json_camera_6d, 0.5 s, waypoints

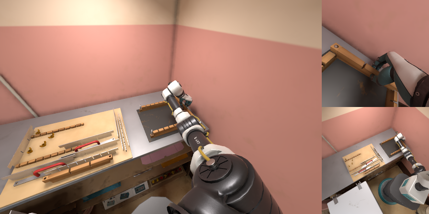R 180 -7 891, 0 78 63, 92 -25 31, 13, tips 16 32 124, 24 60 125, 6 60 125, -10 43 56, -22 42 51. Base. Head -45 38. Camera 630, 2 -77 -64
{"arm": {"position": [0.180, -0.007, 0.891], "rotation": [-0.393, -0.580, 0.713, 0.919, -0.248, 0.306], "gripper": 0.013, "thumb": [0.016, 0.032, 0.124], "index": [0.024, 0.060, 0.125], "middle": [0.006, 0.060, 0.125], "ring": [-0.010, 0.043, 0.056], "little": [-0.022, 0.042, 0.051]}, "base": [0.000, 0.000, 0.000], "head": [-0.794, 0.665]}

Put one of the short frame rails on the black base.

{"arm": {"position": [0.178, -0.006, 0.893], "rotation": [-0.385, -0.578, 0.719, 0.923, -0.241, 0.301], "gripper": 0.000, "thumb": [0.017, 0.052, 0.118], "index": [0.021, 0.048, 0.120], "middle": [0.006, 0.052, 0.122], "ring": [-0.010, 0.043, 0.056], "little": [-0.022, 0.042, 0.051]}, "base": [0.000, 0.000, -0.001], "head": [-0.787, 0.668]}
